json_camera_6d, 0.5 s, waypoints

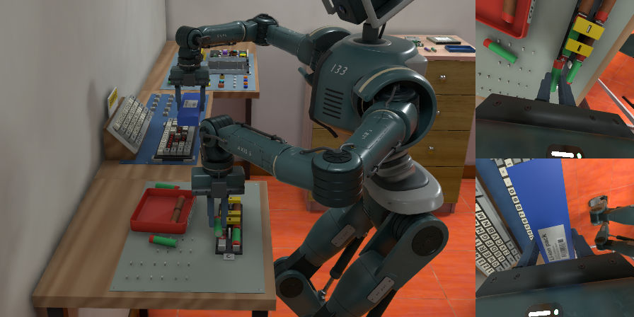R -141 -155 1764, -1 91 41, 100 1 0, 58. L -44 136 1281, -2 92 39, 100 -2 9, 15. Base. Camera 711, 1 -91 -41
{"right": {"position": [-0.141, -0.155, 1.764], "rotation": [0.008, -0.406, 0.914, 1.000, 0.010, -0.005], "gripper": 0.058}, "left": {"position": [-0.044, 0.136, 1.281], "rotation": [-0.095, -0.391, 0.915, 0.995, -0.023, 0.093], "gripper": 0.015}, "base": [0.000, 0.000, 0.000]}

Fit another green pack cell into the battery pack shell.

{"right": {"position": [-0.141, -0.155, 1.764], "rotation": [0.008, -0.410, 0.912, 1.000, 0.007, -0.006], "gripper": 0.049}, "left": {"position": [-0.033, 0.136, 1.287], "rotation": [0.010, -0.400, 0.917, 1.000, 0.017, -0.003], "gripper": 0.000}, "base": [0.000, 0.000, 0.000]}
